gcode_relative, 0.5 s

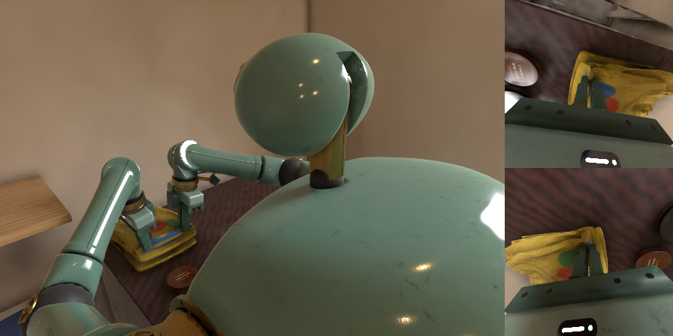R 588 -68 65, 13 12 -98, -99 1 -13, 5. L 589 47 65, 13 -12 -98, 99 3 13, 7. Base. Camera -72 265 487, 69 -64 -35, -70 -72 -6

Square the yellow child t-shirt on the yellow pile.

T1 G91 G1 X-5.4 Y0.2 Z4.5 A0.0 B0.0 C0.0 S5.5
T2 G91 G1 X-5.1 Y-1.0 Z3.9 A0.0 B0.0 C0.0 S6.0
